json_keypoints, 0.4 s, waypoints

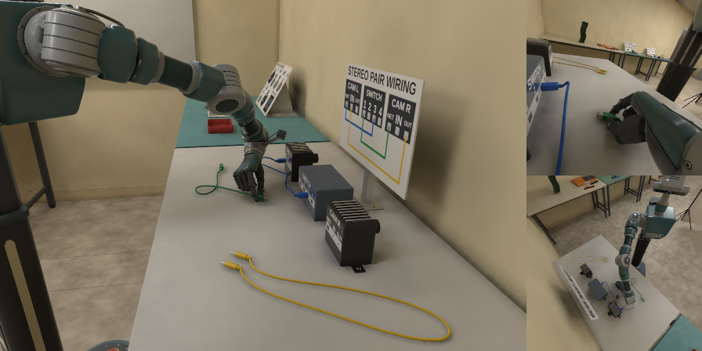R 485 -235 4, -20 -50 -84, -95 -11 29, 0, tips 25 51 118, 23 73 128, 5 40 64, -10 38 59, -21 38 54. Base. Camera -256 -862 463, 72 59 -37, 64 -77 0
{"arm": {"points": [508.9, -175.6, 105.6, 494.4, -234.2, 1.4, 475.4, -236.5, 7.3], "thumb": [25.0, 51.3, 118.3], "index": [22.9, 72.6, 127.7], "middle": [5.0, 40.4, 64.1], "ring": [-9.7, 37.5, 58.5], "little": [-21.4, 37.7, 54.3]}, "base": [0.0, 0.0, 0.000]}

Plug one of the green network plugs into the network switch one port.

{"arm": {"points": [495.2, -180.6, 133.0, 495.2, -235.9, 26.0, 475.8, -239.1, 29.6], "thumb": [25.3, 60.7, 113.2], "index": [21.5, 61.7, 126.0], "middle": [5.0, 40.0, 64.5], "ring": [-10.3, 37.1, 59.2], "little": [-20.4, 37.4, 54.9]}, "base": [0.1, -0.1, -0.001]}
